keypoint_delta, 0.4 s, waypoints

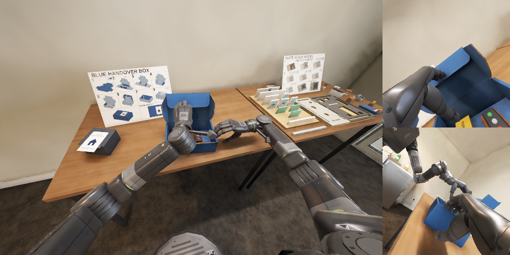R 158 474 421, -74 66 -14, -64 -75 -14, 62, tips 15 8 125, 21 85 125, 4 85 125, -13 86 122, -28 88 109. L -12 386 475, -1 74 68, 1 68 -74, 96, tips 15 12 123, 21 -103 125, 4 -106 125, -13 -107 122, -28 -104 102. Base. Head -14 39. Camera 1332, 1 69 72, 100 -2 0

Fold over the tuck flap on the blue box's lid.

R498510498498492498513517504t500500500i500487499m501487498r500501500l501500500 L504471472499485517500519481t500480502i500511500m500514500r500514500l500511506 B500500500
